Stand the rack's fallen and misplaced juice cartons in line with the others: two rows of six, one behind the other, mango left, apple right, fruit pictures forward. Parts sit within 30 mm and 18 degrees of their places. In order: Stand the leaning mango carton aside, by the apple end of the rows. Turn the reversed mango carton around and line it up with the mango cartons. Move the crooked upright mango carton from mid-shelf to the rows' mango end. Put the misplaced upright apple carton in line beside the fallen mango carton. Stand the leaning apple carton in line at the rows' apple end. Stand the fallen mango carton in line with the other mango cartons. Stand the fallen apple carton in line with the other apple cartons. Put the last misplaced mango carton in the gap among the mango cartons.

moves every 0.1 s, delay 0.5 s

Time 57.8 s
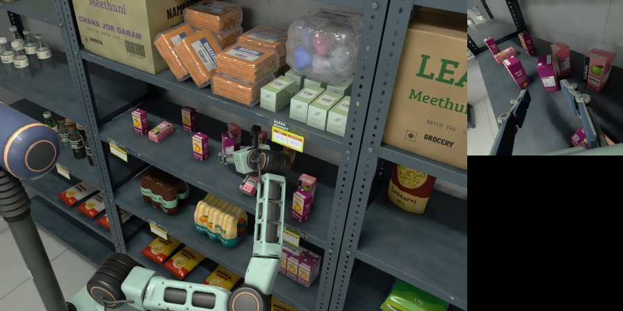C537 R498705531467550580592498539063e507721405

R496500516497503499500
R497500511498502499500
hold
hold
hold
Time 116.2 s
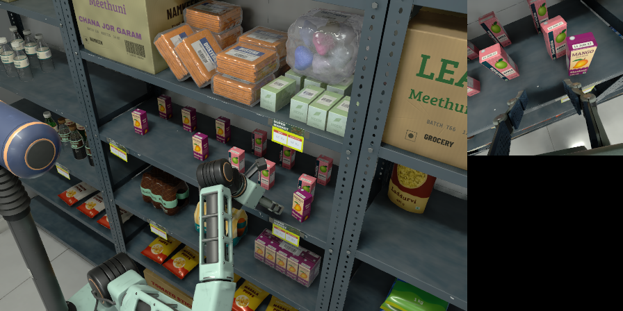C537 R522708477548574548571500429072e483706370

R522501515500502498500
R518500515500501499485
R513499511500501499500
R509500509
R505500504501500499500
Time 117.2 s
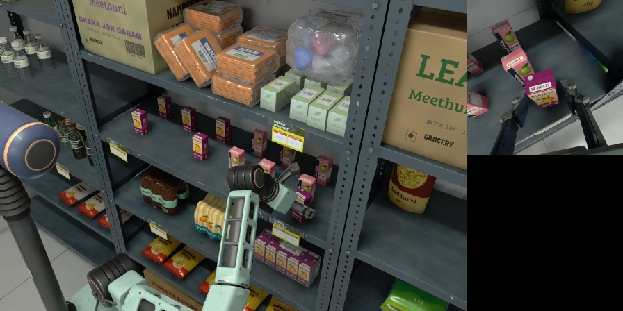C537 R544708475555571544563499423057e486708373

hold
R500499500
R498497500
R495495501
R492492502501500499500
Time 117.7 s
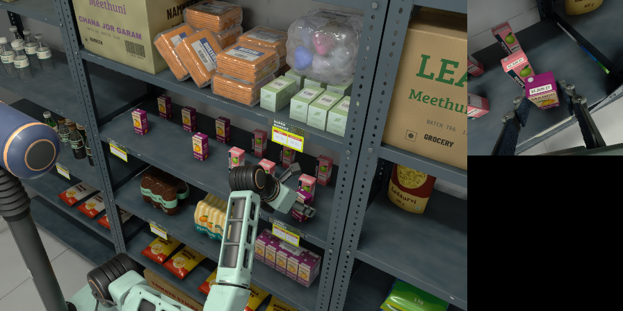C537 R545708475555571545564499423049e486708373

R491490502
R494492501
hold
hold
hold
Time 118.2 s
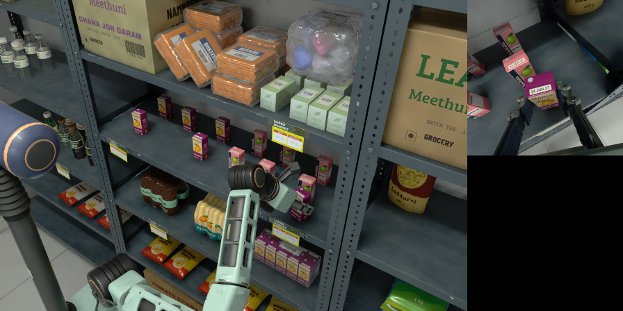C537 R544707475555571545564500423041e486708373

R488493503501499499500e500500500
R475486507502499498500
R463485515501499498500
R458489523501498499500
R457493529501497500500e503482514
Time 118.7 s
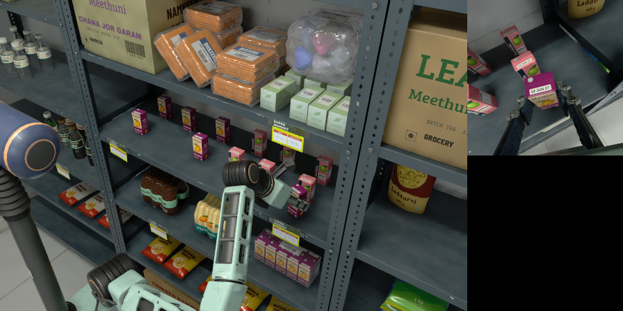C537 R541705476555570545564500423041e485706373

R456495532500497501500
R458497533500497500500
R457498534500497500500
R458499533500497501500
R458499534500497501500e503476529
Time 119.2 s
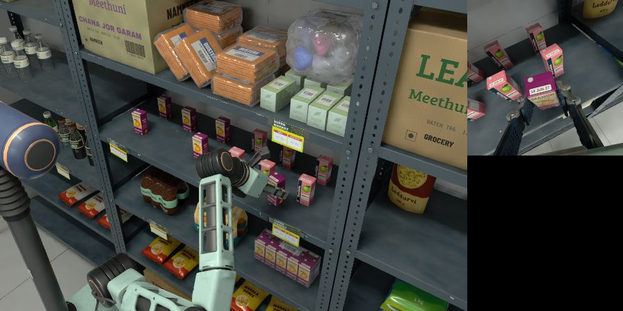C537 R524699484556567548566500424041e484701375

R459499534500497500500e501475531
R458499534500497500500
R457499534500497501500
R458499533500496501500
R458499534
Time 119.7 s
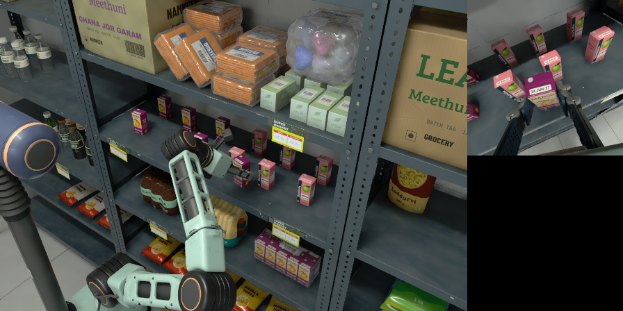C537 R499698504553568551569500428041e485684390

R459499534501497501500
R458499534500496500500
R459499534500496500500
R459499536500497501500
R462499537500497501500
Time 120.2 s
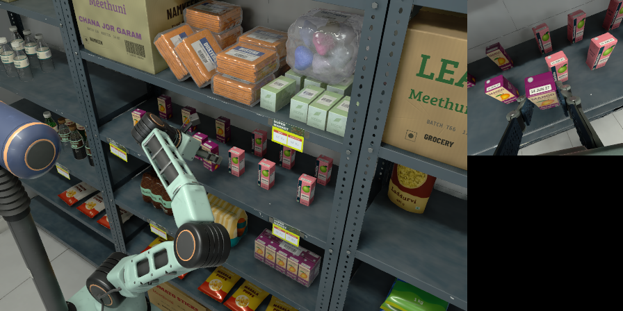C537 R478698521550568553573500431041e482671405

R467500542500496500500
R472502546500496500500
R479507545500496501500e466487529
R484512540500496501500
R490517531500496500500
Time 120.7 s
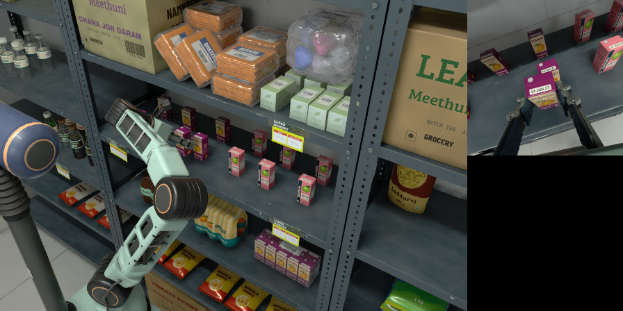C537 R455698541547569555576500435041e470657425

R494520522500497500500
R497518513
R499515507
R500509503
R500503500499499500500
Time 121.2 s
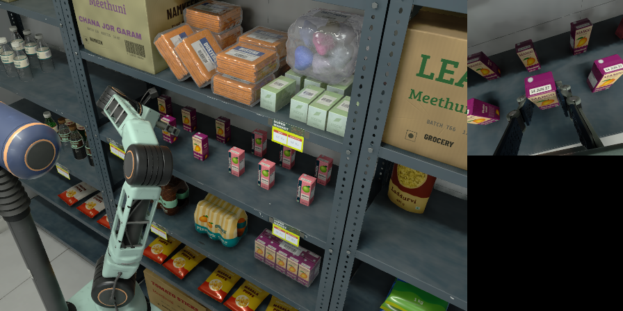C537 R442701563544570557580500440041e451648443

hold
hold
R501501500500500500524
hold
hold
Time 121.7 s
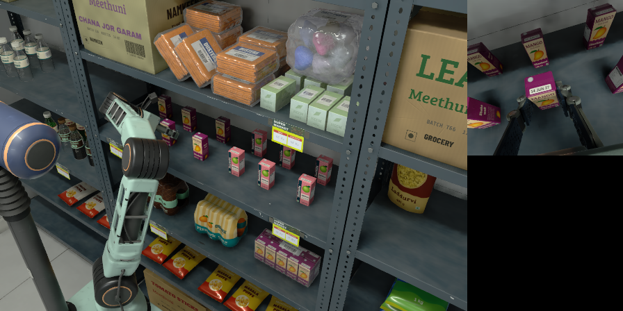C537 R441708569543569558581500441041e448648449

hold
hold
hold
R499499498
R493495490500497500500
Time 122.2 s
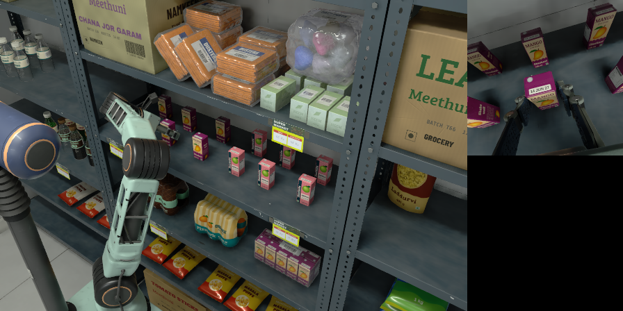C537 R441708569542570558581499442054e449648449

R486489479500494500500
R480484470500490501500e522504474
R476481465500487501500e536511476
R476479465500486500500e537515480
R474479467500486500500
R476482472499488500500
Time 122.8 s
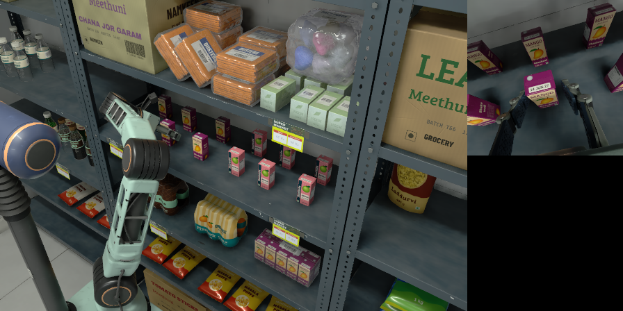C537 R440708567541570558582499443065e449648447

R482487478499491500500
R489493488499494500500
R496498497
hold
hold
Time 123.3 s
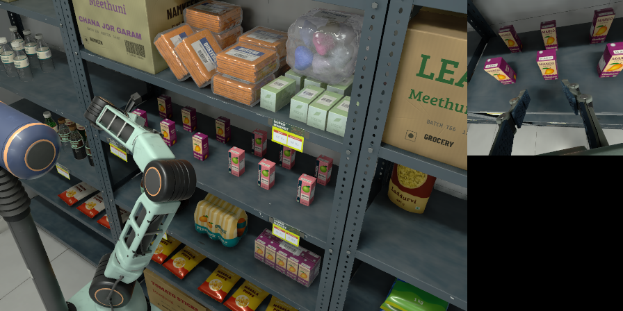C537 R427698549526570567593500464065e465654434

hold
hold
hold
hold
hold
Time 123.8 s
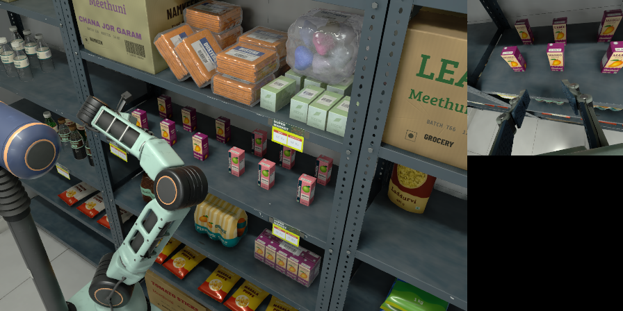C537 R422694543520570568596499473065e470656433

hold
hold
hold
hold
hold
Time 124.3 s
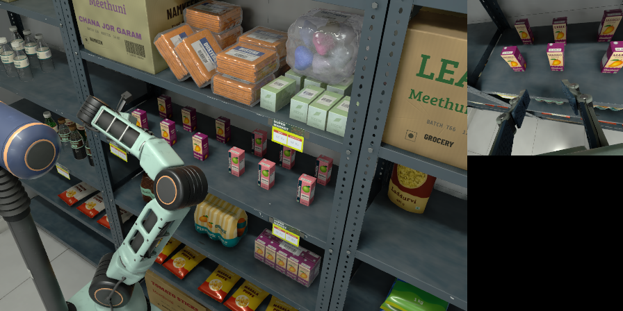C537 R422694543520571568596499473065e470656433

hold
hold
hold
hold
hold
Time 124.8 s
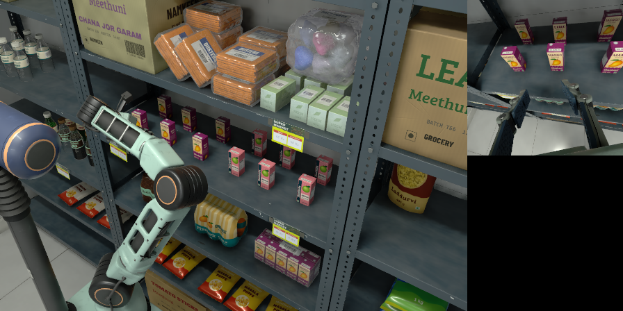C537 R422694543520571568596499473065e470656433

done
